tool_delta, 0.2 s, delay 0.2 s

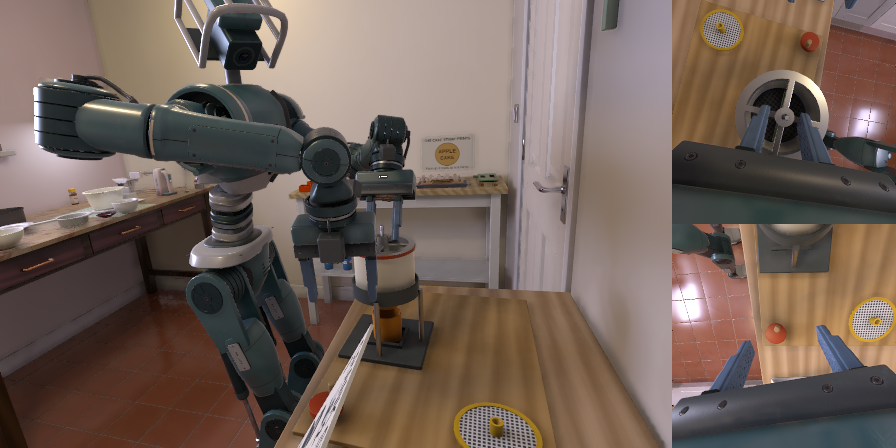R -12 251 529, 2 98 17, 99 0 -15, 78. L 70 222 702, -15 88 -45, -95 0 33, 35. Base. Camera 454, -2 27 96, 100 9 0

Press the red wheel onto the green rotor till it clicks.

R499499504501500497500 L503500491500500500505 B500500500
